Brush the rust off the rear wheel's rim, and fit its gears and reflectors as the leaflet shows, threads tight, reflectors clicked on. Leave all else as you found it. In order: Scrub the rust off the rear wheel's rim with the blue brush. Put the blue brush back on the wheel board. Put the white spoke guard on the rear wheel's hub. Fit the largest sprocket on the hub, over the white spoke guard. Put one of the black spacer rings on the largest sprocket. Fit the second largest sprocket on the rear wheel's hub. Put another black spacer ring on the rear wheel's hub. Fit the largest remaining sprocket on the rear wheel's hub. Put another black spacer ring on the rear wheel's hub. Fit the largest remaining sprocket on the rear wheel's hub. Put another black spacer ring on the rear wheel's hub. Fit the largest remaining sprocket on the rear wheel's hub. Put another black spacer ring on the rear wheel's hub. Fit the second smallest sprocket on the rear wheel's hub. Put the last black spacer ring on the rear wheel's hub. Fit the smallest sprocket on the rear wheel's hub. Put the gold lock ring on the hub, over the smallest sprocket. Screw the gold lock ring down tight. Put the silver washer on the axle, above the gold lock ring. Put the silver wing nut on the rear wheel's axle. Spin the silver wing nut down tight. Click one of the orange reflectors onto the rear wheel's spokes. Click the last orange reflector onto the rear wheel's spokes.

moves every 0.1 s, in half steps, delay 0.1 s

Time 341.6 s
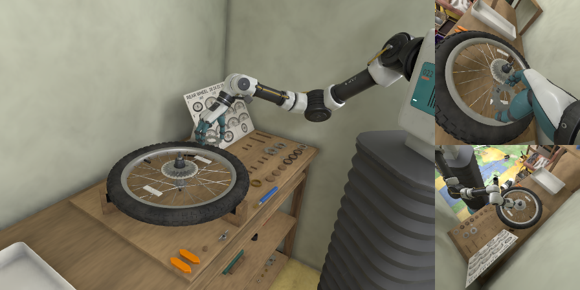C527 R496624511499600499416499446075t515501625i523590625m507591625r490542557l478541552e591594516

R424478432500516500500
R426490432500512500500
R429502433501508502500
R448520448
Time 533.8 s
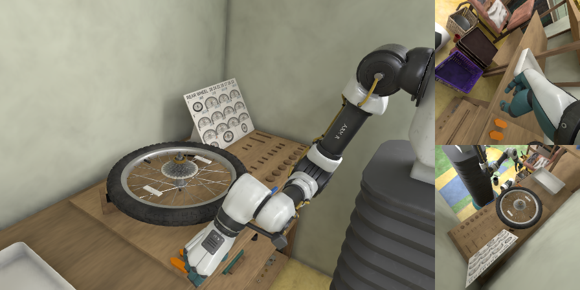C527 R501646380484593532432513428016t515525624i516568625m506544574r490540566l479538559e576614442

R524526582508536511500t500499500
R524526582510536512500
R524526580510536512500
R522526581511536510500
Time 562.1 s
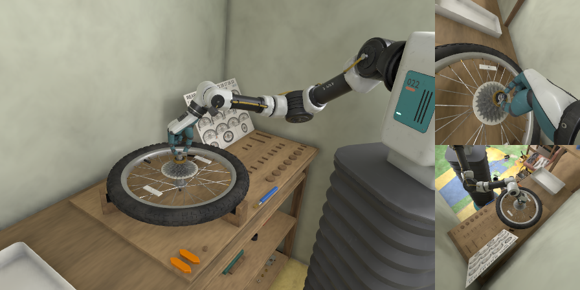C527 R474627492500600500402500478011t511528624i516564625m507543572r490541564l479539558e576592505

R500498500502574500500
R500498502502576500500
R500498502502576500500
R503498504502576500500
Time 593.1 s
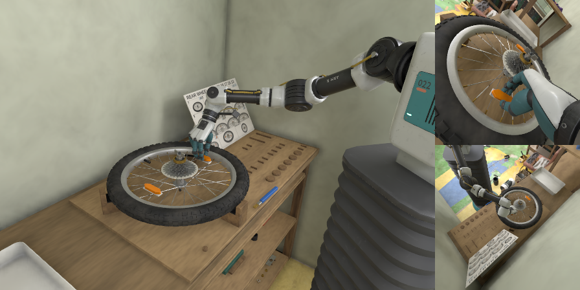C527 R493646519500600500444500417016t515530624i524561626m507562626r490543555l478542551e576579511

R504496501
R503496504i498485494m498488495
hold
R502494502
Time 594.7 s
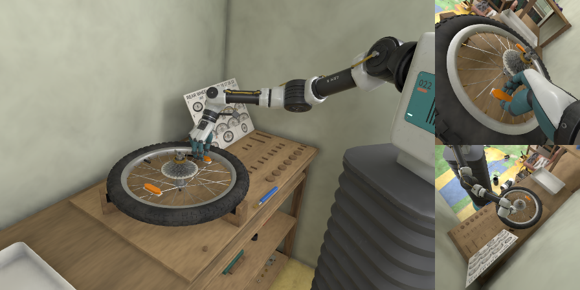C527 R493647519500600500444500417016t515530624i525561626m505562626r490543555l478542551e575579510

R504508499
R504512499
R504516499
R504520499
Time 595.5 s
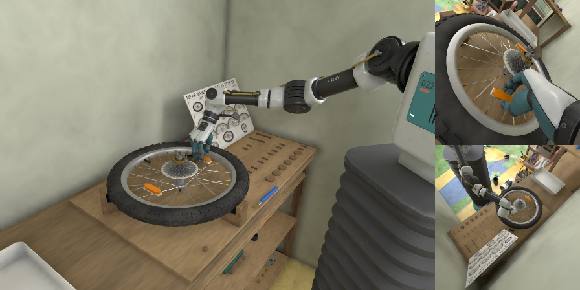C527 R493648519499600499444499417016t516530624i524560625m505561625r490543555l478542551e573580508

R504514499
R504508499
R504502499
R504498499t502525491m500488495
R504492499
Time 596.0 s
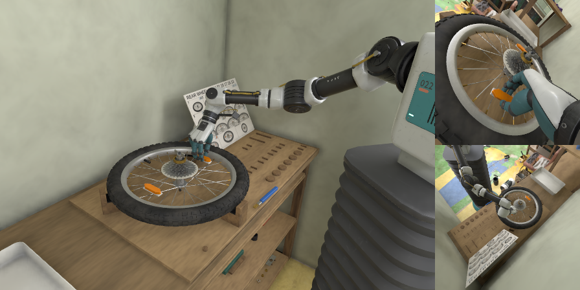C527 R493647519499600500444499417016t516530624i525560626m505561625r490543555l478542551e574580509

R504488499
hold
hold
R504494499t502519494i498489496m500490496
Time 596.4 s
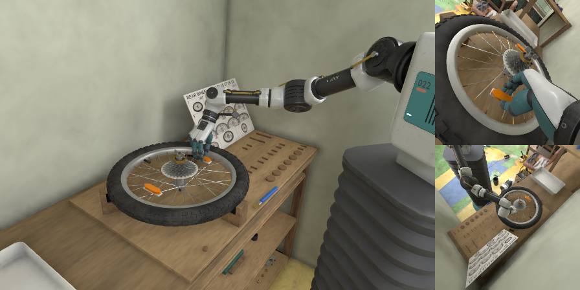C527 R493647519500600500444500417016t515530624i525561626m506562625r490543555l478542551e575579510

R504496499t501507499i499496499m500497499
R504496499t500499500i500501500m500501500
Rt500497500i500503500m499503500
Rt500495500i500505500m500505500
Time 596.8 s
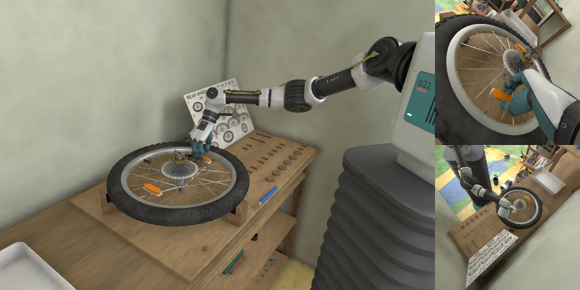C527 R493647519500600500444500417020t516528624i525563626m506563626r490543555l478542551e575579510

Rt500492499i500510499m500508499r500498504l500498504
Rt500496500i499508499l500499503
Ri499504500m500503500r500498507l501498506
Ri499500500r500500504
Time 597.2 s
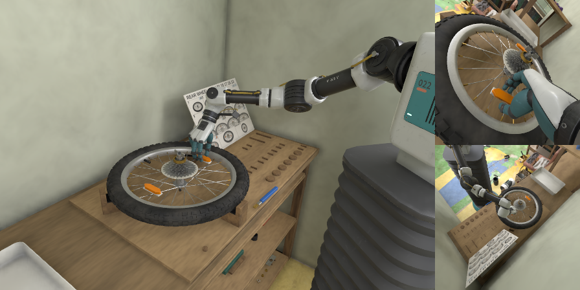C527 R493647520500600500444500417034t515522624i524572625m506571625r490541559l478540554e575579510

Rr500500502l500500503
R502486498r500500502l500500502
R502466498r500500502
R504442497t500494500i500506500m500506500
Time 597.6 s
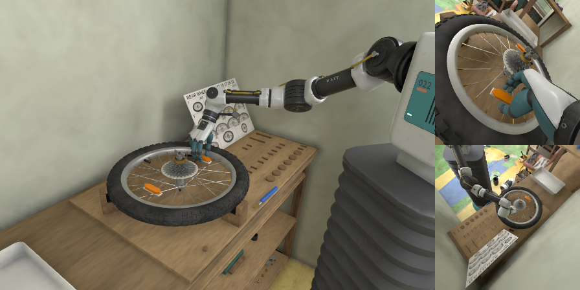C527 R493645520500600500444500417033t515523624i524571625m506571625r490541563l478540558e576578511

R504422497r500500502l501500501
R504410497
R504406497
R504416497m500501500r500499501
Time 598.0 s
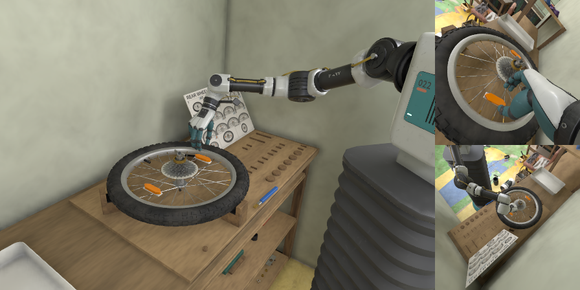C527 R493630519500600500444500417045t515517624i524577625m506576625r490541565l479539559e580568519

R502436498
R502460498
hold
hold
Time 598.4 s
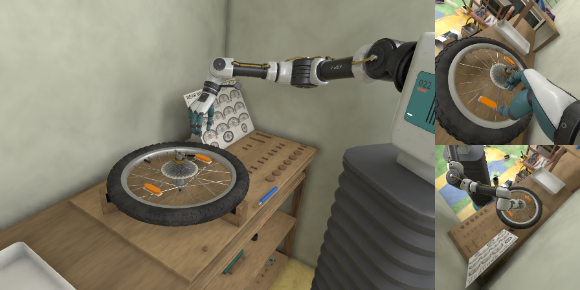C527 R493618520500600500444500417045t515517624i524577625m506577626r490540566l479539559e581562522

hold
hold
hold
hold
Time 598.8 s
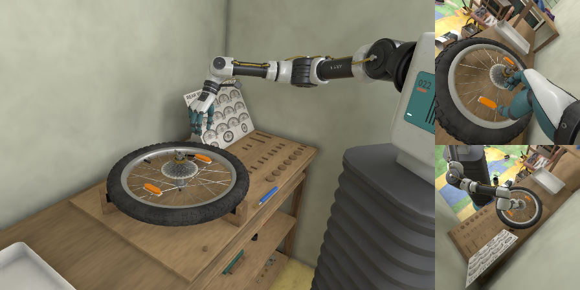C527 R493618520500600500444500417045t515517624i524577625m506577626r490540566l479539559e581562522

hold
hold
hold
hold
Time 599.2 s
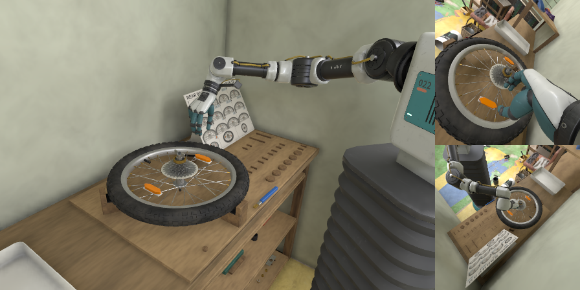C527 R493618520500600500444500417045t515517624i524577625m506577626r490540566l479539559e581562522

done
